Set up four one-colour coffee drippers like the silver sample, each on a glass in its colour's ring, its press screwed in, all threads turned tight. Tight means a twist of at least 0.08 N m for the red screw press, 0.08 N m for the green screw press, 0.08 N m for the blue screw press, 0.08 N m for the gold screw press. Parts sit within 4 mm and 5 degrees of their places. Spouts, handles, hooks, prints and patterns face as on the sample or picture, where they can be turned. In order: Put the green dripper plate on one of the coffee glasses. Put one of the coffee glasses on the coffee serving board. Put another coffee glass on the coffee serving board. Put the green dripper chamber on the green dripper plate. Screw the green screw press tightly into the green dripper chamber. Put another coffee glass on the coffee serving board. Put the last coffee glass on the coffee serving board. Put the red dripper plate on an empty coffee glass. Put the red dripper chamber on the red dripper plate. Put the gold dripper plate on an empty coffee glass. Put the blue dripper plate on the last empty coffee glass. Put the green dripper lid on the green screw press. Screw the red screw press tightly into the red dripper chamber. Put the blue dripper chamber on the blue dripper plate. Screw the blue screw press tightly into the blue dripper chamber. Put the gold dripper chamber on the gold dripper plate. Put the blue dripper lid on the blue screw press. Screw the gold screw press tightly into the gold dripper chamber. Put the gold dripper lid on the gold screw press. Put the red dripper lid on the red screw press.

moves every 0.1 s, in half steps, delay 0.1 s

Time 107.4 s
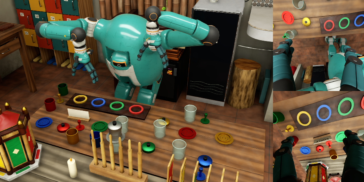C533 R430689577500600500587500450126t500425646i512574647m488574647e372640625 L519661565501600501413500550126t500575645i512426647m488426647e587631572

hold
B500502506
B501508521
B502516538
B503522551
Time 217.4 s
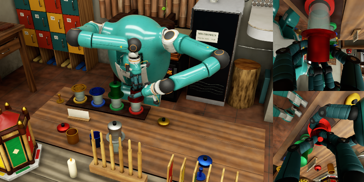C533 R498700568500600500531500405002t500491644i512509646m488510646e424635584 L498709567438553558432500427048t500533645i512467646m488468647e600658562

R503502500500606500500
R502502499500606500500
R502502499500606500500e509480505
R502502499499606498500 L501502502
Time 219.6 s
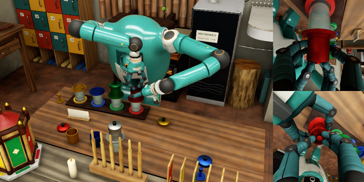C533 R499698567500600499407500462016t500483645i512516647m488517646e427625587 L498709567438553558432500427048t500533645i512467646m488468647e601658562

R498500501501390502500e494524492
R497500500500390500500 Le500498500
R497500500498392501500
R497500500498392501500
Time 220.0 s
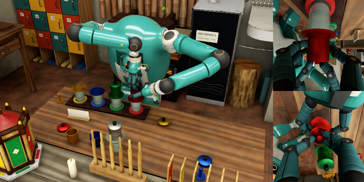C533 R498698567500600500463500407018t500482645i512517647m488517646e425630585 L498709567438553558432500427048t500533645i512467646m488468647e601658562

R497502500501390502500e493520495
R496500498501390502500
R496500498501392502500
R497500497500392500500e496514495
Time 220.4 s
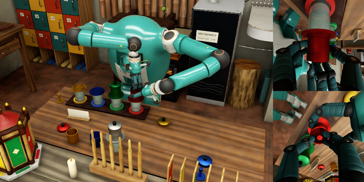C533 R497698567500600500543500410018t500482645i512517647m488517646e424635584 L498709567438553558432500427048t500533645i512467646m488468647e601658562

R499502496500390500500
R499500496498390501500
R499500496500392503500
R500500497500392503500e503510497
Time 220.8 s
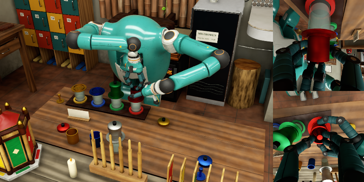C533 R497698567500600499595500470018t500482645i512517647m488517646e423639583 L498709567438553558432500427048t500533645i512467646m488468647e601658562

R500502497501390502500
R500500497501390502500
R502500496500390500500
R503500497500390500500e502506499
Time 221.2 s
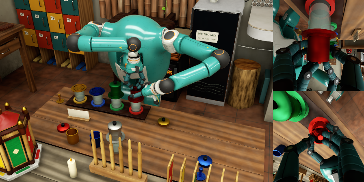C533 R497698566500600500587500549018t500482645i512517647m488517646e423642582 L498709567438553558432500427048t500533645i512467646m488468647e601658562

R503500497498392501500
R504500499498392501500
R504502499501390502500
R502500499500390503500
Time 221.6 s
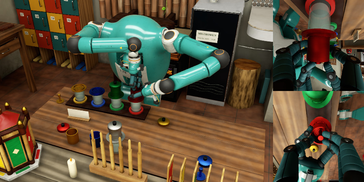C533 R498698566500600499524501597018t500482645i512517647m488517646e424645582 L498709567438553558432500427048t500533645i512467646m488468647e601658562

R503500500498392501500e504502499
R504500502501392502500
R503500503501398502500
R501500502500436500500
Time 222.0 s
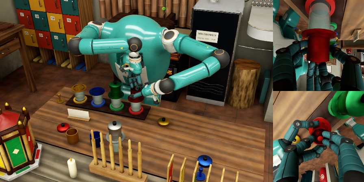C533 R498698566500600500446500584018t500483645i512517647m488517646e425647581 L498709567438553558432500427048t500533645i512467646m488468647e601658562

R500500500500476500500
hold
hold
R503504500t500503500i500496500m500496500
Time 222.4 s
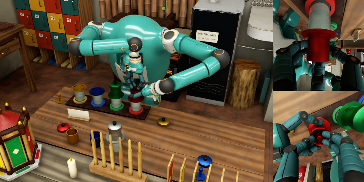C533 R498698566500600500424500564018t500483645i512517647m488517646e425648581 L498709567438553558432500427048t500533645i512467646m488468647e601658562

R506506501t500504500i500495500
R503508500t500504500i500495500m500496500
R500506500t500504500i500498500m500495500
R500504500t500504500i500500499m500501500
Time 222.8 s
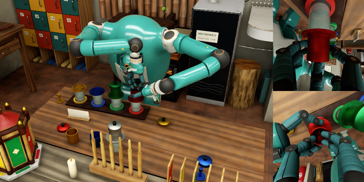C533 R499699566500600500424500565012t500486645i512514647m488514646e426648581 L498709567438553558432500427048t500533645i512467646m488468647e601658562

R502504499500504500500t500504500m500501500
R502502499500522500500t500500501i500499500m500499500
R499502498499546498500t500509496i500490497m500489497
R499502498499576498500t500518490i500483493m500481492e494488502
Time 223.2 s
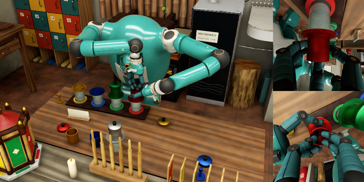C533 R499700566500600500428500570009t500489646i512514646m488515647e426649581 L498709567438553558432500427048t500533645i512467646m488468647e601658562

R499500498500598500500t500518489 L499502498
R499500498502606499500t500518490i500485494m500485493
R497500500500608497500
R497498500499610498500t500519490i500484494m500484493
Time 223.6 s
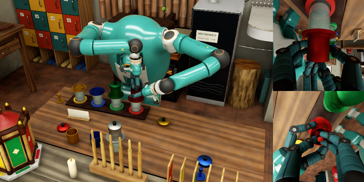C533 R499700566500600500487500599003t500491644i512511645m488510646e425647581 L499709567438553558432500427048t500533645i512467646m488468647e601658562

R498500501499610498500t500522488i500482493m500482492e497484503
R498500501500610497500t500523487i500481492
R498500501500610497500t500526484i500480490m500480490
R498500501500610500500
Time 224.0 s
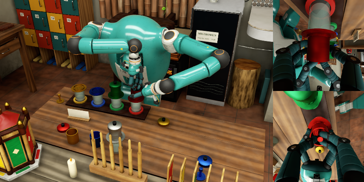C533 R498700566500600499564500577002t500491644i512510646m488510646e424645582 L499709567438553558432500427048t500533645i512467646m488468647e601658562

R500500503500610500500e500484503
R501500504499610498500
R501500504499610498500
R503500503500610497500e500486503
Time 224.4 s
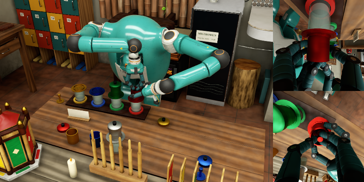C533 R497700567499600499600501505002t500491644i512510646m488509646e424642582 L499709567438553558432500427048t500533645i512467646m488468647e601658562

R503500503500610497500
R503500503499608498500e505480503
R504500502500608500500
R504500502500610497500
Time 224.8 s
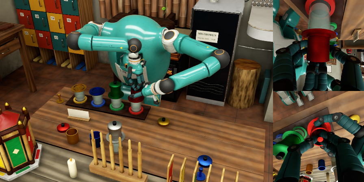C533 R498700567500600499572500431002t500491644i512510646m488509646e424639583 L499709567438553558432500427048t500533645i512467646m488468647e601658562

R506500501500610497500e503482503
R504500499502610499500
R504500499500610500500
R503500500499610498500e508474506
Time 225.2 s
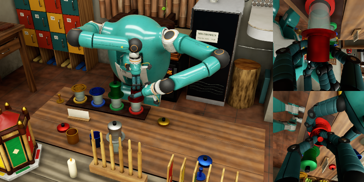C533 R498700568500600500498500400002t500491644i512510646m488509646e425635584 L499709567438553558432500427048t500533645i512467646m488468647e601658562

R504500499499610498500
R503500497502610499500
R503500497502610499500
R503500497499610498500e511478507
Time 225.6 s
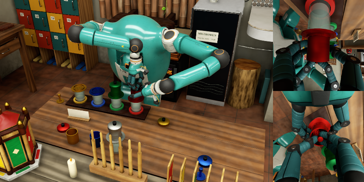C533 R499700567500600500425500434002t500491644i512510646m488510646e426631585 L499709567438553558432500427048t500533645i512467646m488468647e601658562

R502500499499602498500
R502498499500564500500
hold
hold
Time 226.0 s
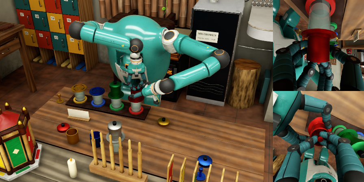C533 R499700567500600499400500496002t500491644i512511646m488510646e428627586 L498709567438553558432500427048t500533645i512467646m488468647e601658562

R500500500
Rt500520489i500485493m500485493
R500496500t500507497i500495498m500495498
R500494500t500499500i500501500m500501500
R500490500t500498500i500502500m500502500
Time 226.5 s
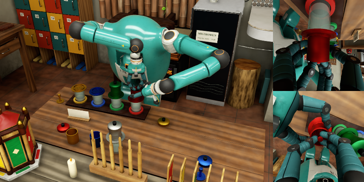C533 R499700567499600500400499497004t500490645i512512646m488511646e428627586 L498709567438553558432500427048t500533645i512467646m488468647e601658562

R500488500500498500500t500497500i500503500m500503500
R500490500500486500500t500497499i500503499m500503499
R500496500500466500500
R498500501500434500500e495510497
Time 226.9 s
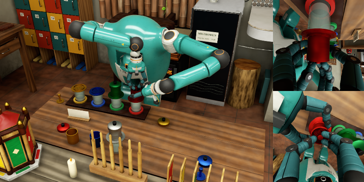C533 R499698567500600499401500489011t500487644i512516646m488514646e428626586 L498709567438553558432500427048t500533645i512467646m488468647e601658562

R498500501500404500500t500499500m500501500
R497500503501392502500i500499500
R497502503501390502500e495520494
R498502501500390500500
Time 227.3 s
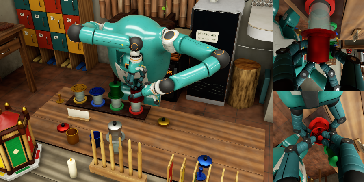C533 R499698567500600500432500427013t500486644i512516645m488515646e426630585 L498709567438553558432500427048t500533645i512467646m488468647e601658562

R497500500500390500500t500499500
R494500499498388501500
R496502501500388503500e496518495
R497500500501390502500t500499501i500501501
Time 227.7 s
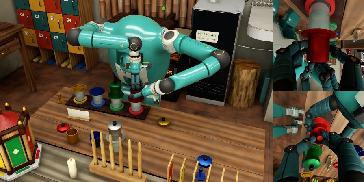C533 R498698568500600499508499400013t500485644i512515645m488515646e425635584 L498709567438553558432500427048t500533645i512467646m488468647e601658562

R497500497501390502500t500498501m500501501e497514497
R497500497500390500500t500498501i500501501
R497500497500390500500t500498501
R499500496500388503500e500512497
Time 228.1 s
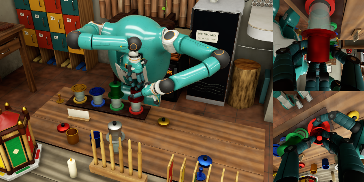C533 R498698567500600500579500438016t500483645i512516646m488517647e424638583 L498709567438553558432500427048t500533645i512467646m488468647e601658562

R499500496500388503500
R500500497500390503500
R502502496500390500500e500516497
R502500496500388500500
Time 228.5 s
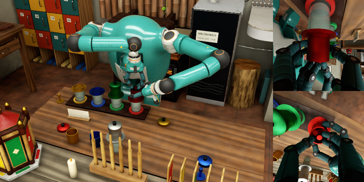C533 R498698567500600499599500517017t500482646i512517647m488517647e424642582 L498709567438553558432500427048t500533645i512467646m488468647e601658562

R502500496501388502500
R503500497500390503500e506508498
R503500497498390501500
R503500497500390500500
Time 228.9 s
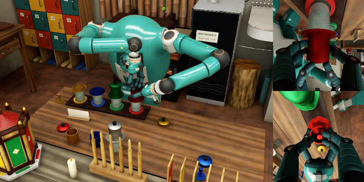C533 R498698566500600499554501584017t500482646i512517647m488517647e424645582 L498709567438553558432500427048t500533645i512467646m488468647e601658562

R503502500501390502500e506508498 Lt500470490m500525492
R503500500500388503500
R503500500500388503500
R503500500500390500500
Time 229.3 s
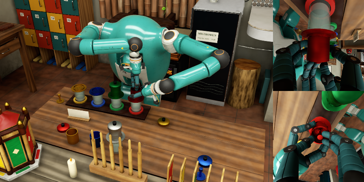C533 R499698566500600499474500596017t500482646i512517647m488517647e425647581 L498709567438553558432500427048t500533645i512467646m488468646e601658562

R501500502500398500500e502508499
R501500502500436500500
R501500502500476500500
hold
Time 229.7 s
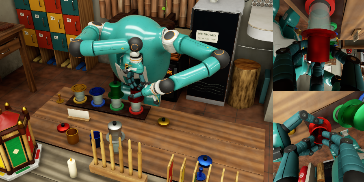C533 R499698566500600500424500565017t500482646i512517647m488517647e426649581 L498709567438553558432500427048t500533645i512467646m488468646e601658562

hold
R500504497t500504500i500496500m500496500
R500508497t500505500i500495500m500495500
R499508498t500505500i500498500m500495500
R500508500t500505500i500501500m500500499
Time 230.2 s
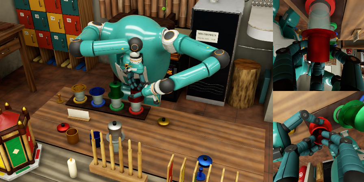C533 R499699566500600500424501565013t500485646i512515647m488514647e426649581 L498709567438553558432500427048t500533645i512467646m488468646e601658562

Rt500505500m500501500
R502504499500504500500t500505500
R499502498500522500500t500504498i500495498m500496499
R499502498500546500500t500514492i500485494m500486494
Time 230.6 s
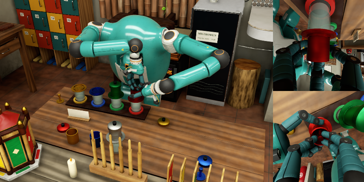C533 R499700566500600500425501566008t500490646i512516647m488515647e426650581 L498709567438553558432500427048t500533645i512467646m488469646e601658562

R499502498500574500500t500523486i500478490m500478490e498490501
R497500497500596500500t500520489i500483493m500483493
R496498498499606498500t500517491i500484494m500488495
R497500500499610498500
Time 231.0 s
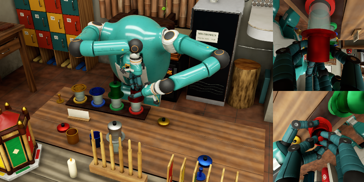C533 R499700566500600500467500594003t500492644i512513646m488510645e425648581 L498709567438553558432500427048t500533645i512467646m488468646e601658562

R497500500500610497500e494488502
R498500501500610497500
R497500503500610497500
R500500503502608499500t500519489i500483493m500488494
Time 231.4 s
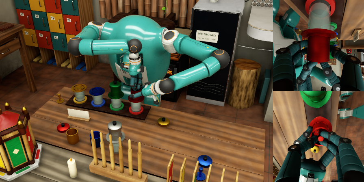C533 R498700566500600499547501588003t500492644i512513646m488510645e424646581 L498709567438553558432500427048t500533645i512467646m488468646e601658562

R500500503500608500500t500521488i500481492m500486494e500484503
R501500504499610498500t500524485i500480490m500484492
R501500504499610498500t500525485i500479490m500483492
R503500503500610497500
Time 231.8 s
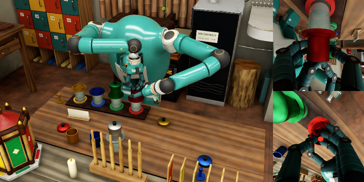C533 R497700566500600499596501526002t500492644i512513646m488509645e424644582 L499709567438553558432500427048t500533645i512467646m488468646e601658562

R503500503500608497500e500484503
R503500503500608497500
R504500502499610498500
R506500501499610498500
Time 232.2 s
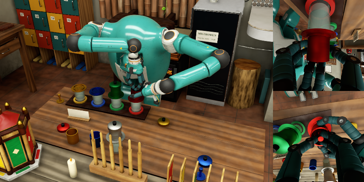C533 R497700567500600500585500448002t500492644i512513646m488509645e423641582 L499709567438553558432500427048t500533645i512467646m488468646e601658562

R506500501499610498500e505480503
R506500501500610497500
R504500499500608497500
R506500498499608498500
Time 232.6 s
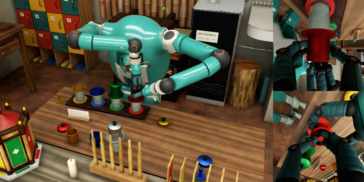C533 R498700568500600499519500402002t500492644i512513646m488509645e424638583 L499709567438553558432500427048t500533645i512467646m488469646e601658562

R505500496500610500500e509478505
R505500496502610499500
R505500496499610498500
R502500496499610498500
